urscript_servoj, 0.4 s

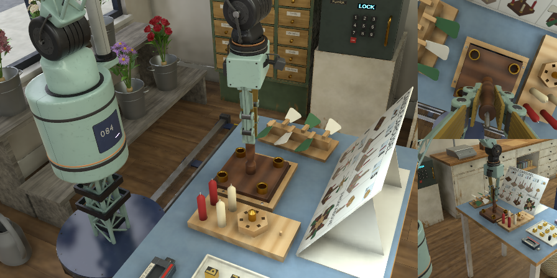R joints 2 31 116 0 33 165, 698 -24 1007, 0 0 -100, 23 -97 0, 24. Torso joints 157. Camera 1117 -873 1666, -44 68 -58, 86 50 -7
servoj([0.0355, 0.5468, 2.0213, 0.0001, 0.5768, 2.8756])
rq_move(221)
set_torso([0.157])

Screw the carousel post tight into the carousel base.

rq_move(204)
